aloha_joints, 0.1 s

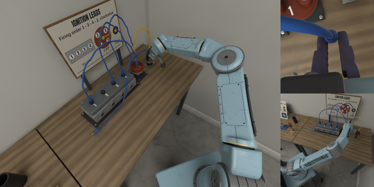R joints 28 62 62 71 -79 53 -11, 792 14 169, 53 13 -84, 50 -84 19, 14. Torso joints 495. Base. Camera 123 258 711, 60 -13 -79, -29 -95 -6
[0.497, 1.074, 1.075, 1.231, -1.385, 0.918, -0.194, 0.20, 0.495, 0.000, 0.000, 0.000]

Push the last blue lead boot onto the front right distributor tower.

[0.515, 1.070, 1.082, 1.289, -1.397, 0.795, 0.040, 0.01, 0.495, 0.000, 0.000, 0.000]
